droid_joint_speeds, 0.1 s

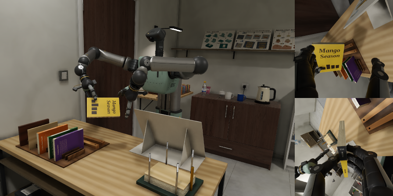R joints 115 41 -121 95 -30 38 -82, 597 -72 305, 2 70 -71, -42 -64 -64, 10, tips 0 -15 144, 23 13 146, 0 13 147, -23 13 147. L joints 104 49 -101 94 -63 42 28, 544 141 298, -15 -62 -77, 42 66 -62, 126, tips 0 81 142, 23 -79 144, 0 -79 144, -23 -80 144. Torso joints 771. Base. Camera 1349 1002 592, -74 -64 -21, -66 75 4

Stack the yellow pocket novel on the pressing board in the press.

[0.18, -0.33, -0.30, -0.09, 0.26, 0.35, -0.71, 1.00, 0.000, 0.000, 0.000, 0.000, 0.000, 0.000, 0.000, 0.000, 0.000, 0.000, 0.000, 0.000, -0.37, -0.07, 0.41, 0.39, 0.48, -0.39, 1.06, 0.00, 0.000, 0.000, 0.000, 0.000, 0.000, 0.000, 0.000, 0.000, 0.000, 0.000, 0.000, 0.000, -0.019, 0.000, 0.000, 0.00]
